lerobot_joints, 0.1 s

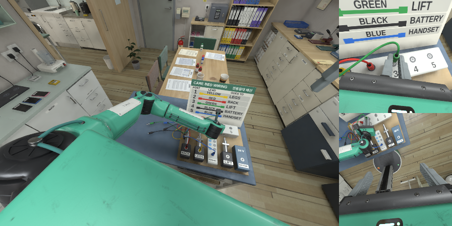R joints 146 51 -113 114 -51 97 -122, 437 -247 588, 0 0 -100, 0 -100 0, 110. L joints 62 11 -99 91 10 -73 91, 626 -77 111, 76 -11 -64, -15 -99 -1, 13. Torso joints 831. Base. Head 24 52. Camera 124 29 745, 56 25 -79, 41 -91 0
{"right_j1.pos": 145.6, "right_j2.pos": 50.8, "right_j3.pos": -112.8, "right_j4.pos": 113.6, "right_j5.pos": -50.9, "right_j6.pos": 97.4, "right_j7.pos": -121.6, "right_grip.pos": 100, "left_j1.pos": 62.3, "left_j2.pos": 10.5, "left_j3.pos": -98.7, "left_j4.pos": 91.1, "left_j5.pos": 10.1, "left_j6.pos": -72.9, "left_j7.pos": 91.0, "left_grip.pos": 11, "t1.pos": 831.3, "forward.pos": 0.0, "left.pos": 0.0, "turn_left.pos": 0.0, "pan.pos": 24.1, "tilt.pos": 52.0}

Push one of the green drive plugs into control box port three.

{"right_j1.pos": 145.5, "right_j2.pos": 50.8, "right_j3.pos": -112.8, "right_j4.pos": 113.6, "right_j5.pos": -50.9, "right_j6.pos": 97.4, "right_j7.pos": -121.6, "right_grip.pos": 100, "left_j1.pos": 61.9, "left_j2.pos": 10.5, "left_j3.pos": -98.8, "left_j4.pos": 90.7, "left_j5.pos": 9.8, "left_j6.pos": -72.6, "left_j7.pos": 91.0, "left_grip.pos": 0, "t1.pos": 831.3, "forward.pos": 0.0, "left.pos": 0.0, "turn_left.pos": 0.0, "pan.pos": 24.0, "tilt.pos": 52.0}
